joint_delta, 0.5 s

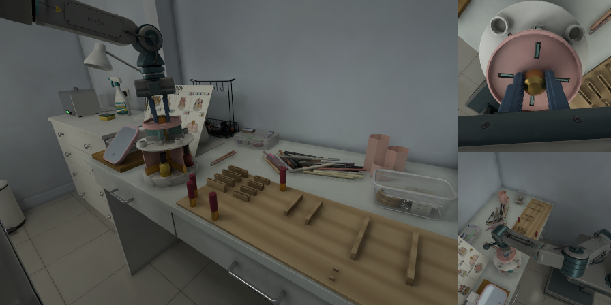R joints -63 60 -69 86 57 73 117, 590 236 199, 1 0 -100, 76 -65 1, 26. Torso joints 512. Base. Camera 177 -368 349, 72 59 -37, 61 -79 -7

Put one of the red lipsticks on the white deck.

R498493497499493506503510 B500500500
